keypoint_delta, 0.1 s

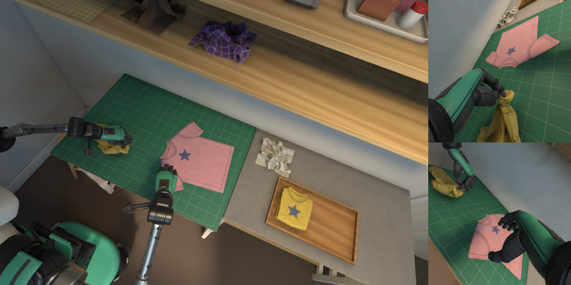R -104 828 267, -2 96 28, -3 -28 96, 70, tips 15 4 124, 21 89 125, 4 89 125, -12 90 122, -27 89 109. L -315 899 452, 7 100 2, -93 7 -37, 0, tips 9 -56 118, 21 -43 121, 5 -64 129, -12 -50 122, -28 -51 109. Base. Camera 1007, 10 87 48, 99 -12 0

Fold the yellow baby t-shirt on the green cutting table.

R503500499502501494501499503t500500500i500500500m500500500r500500500l499502499 L521519489495500499495501499t510479486i498507496m500521491r500500500
